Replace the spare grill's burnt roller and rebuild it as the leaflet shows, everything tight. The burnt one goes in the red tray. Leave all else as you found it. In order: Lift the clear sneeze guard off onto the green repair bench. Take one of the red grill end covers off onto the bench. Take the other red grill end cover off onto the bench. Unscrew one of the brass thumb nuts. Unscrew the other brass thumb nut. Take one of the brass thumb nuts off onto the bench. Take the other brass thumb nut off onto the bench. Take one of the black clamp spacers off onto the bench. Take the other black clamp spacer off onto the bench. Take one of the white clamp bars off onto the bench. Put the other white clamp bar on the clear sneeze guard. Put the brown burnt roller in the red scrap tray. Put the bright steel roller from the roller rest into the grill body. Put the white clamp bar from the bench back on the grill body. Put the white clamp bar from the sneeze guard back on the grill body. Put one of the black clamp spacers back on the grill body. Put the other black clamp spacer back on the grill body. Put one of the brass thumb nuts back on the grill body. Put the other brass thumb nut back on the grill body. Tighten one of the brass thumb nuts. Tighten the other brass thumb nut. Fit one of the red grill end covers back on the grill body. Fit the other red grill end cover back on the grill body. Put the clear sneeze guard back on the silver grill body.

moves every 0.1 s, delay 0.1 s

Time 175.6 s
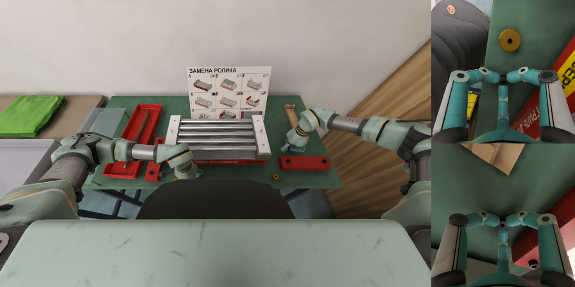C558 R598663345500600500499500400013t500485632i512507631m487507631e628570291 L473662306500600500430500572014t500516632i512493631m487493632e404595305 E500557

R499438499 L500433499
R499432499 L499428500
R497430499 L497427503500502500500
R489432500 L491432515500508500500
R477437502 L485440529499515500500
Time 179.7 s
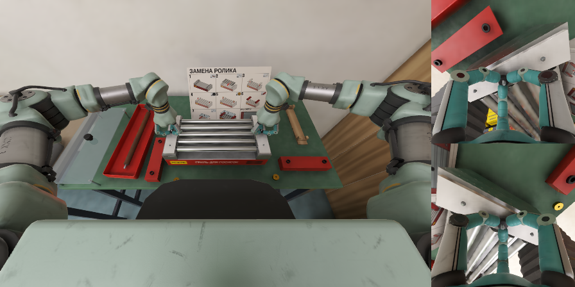C558 R556635351500600500499500400013t500485632i513507632m487507632e611559310 L453635351500600500501500600014t500516632i513493632m488492631e396564311 E500557

hold
hold
Rt500503498 Li496502498
Rt500502499i498499499m502498499 Lt500499499i498501499m502501499
Rt500499500i500500501m499500500 Lt500501500i501500500m500499500
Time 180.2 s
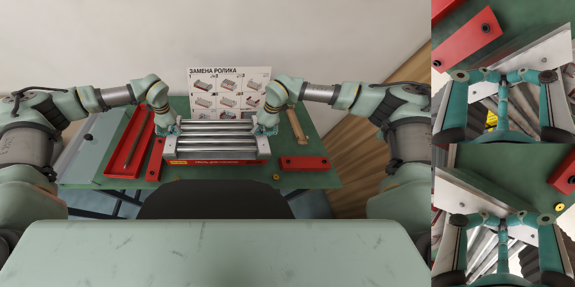C558 R556636351500600500499500400013t500485632i513507632m487507632e611560310 L453636352500600500501500600014t500516632i513493632m487493632e396564312 E500557

Rt500498500i501501500m499501500 Lt500502500i502499500m499499500
Rt500497500i503502500m497502500 Lt500503500i503499500m498498500
R500499498t500496500i504502500m497502500 Lt500504500i503498500m496498500
Rt500495500i506504500m495503500 Lt500505500i505497500m495497500
hold
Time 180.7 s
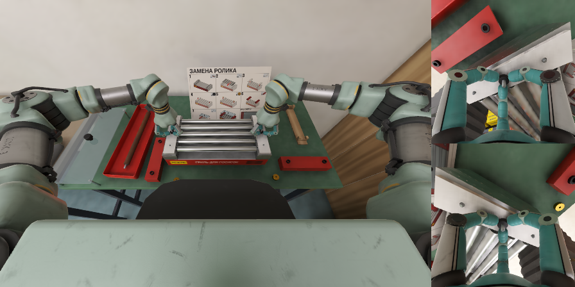C558 R556636351500600500499500400019t500482632i515508632m485509632e611560310 L453636352500600500501500600020t500519632i515492632m485491632e396564311 E500557

Rt500497501 Lm497499500
Rm498501501 Lt500500501i501498501
Ri501500501 Lt500500501
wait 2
R500486499t500499500 L500486499
R500471498t500495500i504502500m496503500 L500471497500499500500t500504500i504498500m496498501
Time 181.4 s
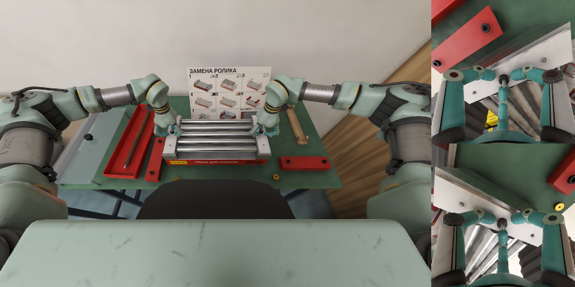C558 R556635351500600500499500400029t500477632i520511632m481511632e611560310 L453635352500600500501500600029t500523633i519488633m481489632e396564312 E500557

R503455493t500494500i505503500m495503500 L501455492500496500500t500505500i505498500m495497501
R506450483t500496500 L502450481500492500500
R513462465500499500500i502501500 L504461462500483500500
R520478448 L506478444500474500500m499499500
R525492436 L507492432499468500500
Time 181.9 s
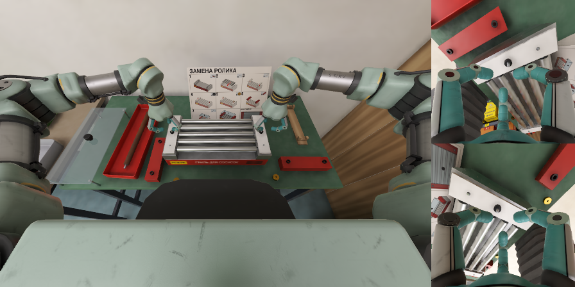C558 R558621346500600500499500400040t500472633i524514633m476514633e616551306 L454620346500600501493499600039t500527633i524487633m476487633e393556310 E500557

R527497432500500500500 L508498428499466500500
R527503432 L508503428499465499500
R526511434 L508511430500466499500
R522527443 L506527439500470500500
R517543455 L505543451499476500500
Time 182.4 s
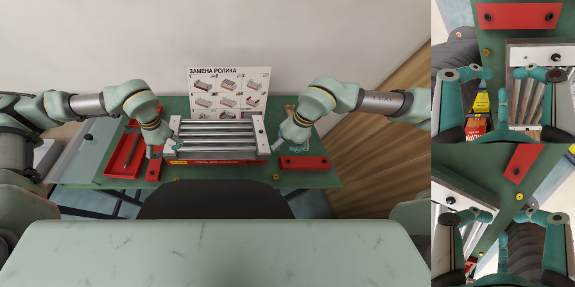C558 R569620320500600501499501400040t500472633i524514633m476514633e632551290 L457620318500600501448500585039t500528633i524486633m476486633e388563305 E500557

R511557471e508528484 L503558468499485500500
R505565484e501530495 L502565483499492499500
R502565493e495531502 L500565493
R500560497e492530505 L499560497
R500547498e493523505 L499548498
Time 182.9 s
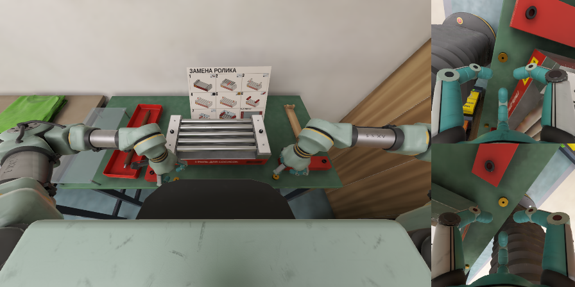C558 R573643308500600500499500400040t500472633i524514633m476514633e635562283 L458643305500600500430500571040t500528633i524486633m476486633e388580300 E500557

R499534498e494518504 L499535498
R500518499 L500519499
R499508499 L500508499
hold
hold
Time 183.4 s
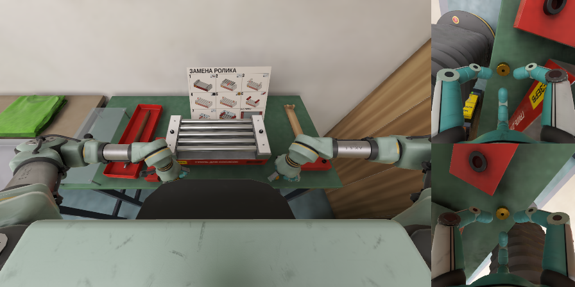C558 R573657308500600500499500400040t500472633i524514633m476514633e633570284 L458657305501600500430501571040t500528633i524486633m476486633e389588297 E500557

hold
R500507499 L499507499
R500515500 L498514499501500501500
R500520500 L498520499
R500519501 L499519499
